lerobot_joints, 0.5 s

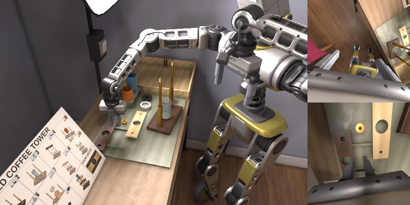R joints 87 39 -113 65 -81 68 149, 538 -299 882, -2 0 -100, -83 56 2, 25. L joints 138 41 -98 112 133 -99 72, 313 138 1247, 0 0 -100, 0 -100 0, 110. Torso joints 469. Base. Camera 816 555 1664, -40 -69 -60, -87 50 -1
{"right_j1.pos": 86.9, "right_j2.pos": 39.0, "right_j3.pos": -112.6, "right_j4.pos": 65.4, "right_j5.pos": -81.0, "right_j6.pos": 67.5, "right_j7.pos": 148.7, "right_grip.pos": 23, "left_j1.pos": 138.2, "left_j2.pos": 40.9, "left_j3.pos": -97.8, "left_j4.pos": 111.9, "left_j5.pos": 132.6, "left_j6.pos": -98.9, "left_j7.pos": 72.0, "left_grip.pos": 100, "t1.pos": 468.8, "forward.pos": 0.0, "left.pos": 0.0, "turn_left.pos": 0.0}

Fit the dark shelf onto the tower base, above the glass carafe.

{"right_j1.pos": 83.3, "right_j2.pos": 31.5, "right_j3.pos": -110.7, "right_j4.pos": 50.5, "right_j5.pos": -78.1, "right_j6.pos": 68.2, "right_j7.pos": 150.1, "right_grip.pos": 23, "left_j1.pos": 138.2, "left_j2.pos": 40.9, "left_j3.pos": -97.8, "left_j4.pos": 111.9, "left_j5.pos": 132.7, "left_j6.pos": -98.9, "left_j7.pos": 71.9, "left_grip.pos": 100, "t1.pos": 468.8, "forward.pos": 0.1, "left.pos": 0.0, "turn_left.pos": 0.0}
